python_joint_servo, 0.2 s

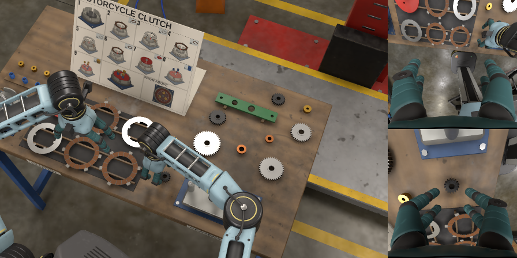R joints 87 5 -93 73 -93 86 78, 491 36 49, 0 0 -100, -98 18 0, 45, tips 19 -31 131, 19 31 131, -19 31 131, -19 -31 131. L joints 127 47 -97 99 -62 106 -36, 432 201 308, 0 0 -100, 0 -100 0, 112, tips 19 66 131, 19 -66 131, -19 -66 131, -19 66 131. Torso joints 684. Base. Camera -24 -207 1466, 43 11 -90, 28 -96 1
right.servo_j([1.511, 0.094, -1.623, 1.270, -1.618, 1.494, 1.365])
right.gripper.move(0.045)
right.move_thumb(0.019, -0.031, 0.131)
right.move_index(0.019, 0.031, 0.131)
right.move_middle(-0.019, 0.031, 0.131)
right.move_ring(-0.019, -0.031, 0.131)
left.servo_j([2.208, 0.826, -1.684, 1.723, -1.086, 1.848, -0.628])
left.gripper.move(0.112)
left.move_thumb(0.019, 0.066, 0.131)
left.move_index(0.019, -0.066, 0.131)
left.move_middle(-0.019, -0.066, 0.131)
left.move_ring(-0.019, 0.066, 0.131)
torso.move(0.684)
base.move(0.000, 0.000, 0.000)

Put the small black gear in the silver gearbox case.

right.servo_j([1.504, 0.092, -1.628, 1.266, -1.623, 1.486, 1.363])
right.gripper.move(0.046)
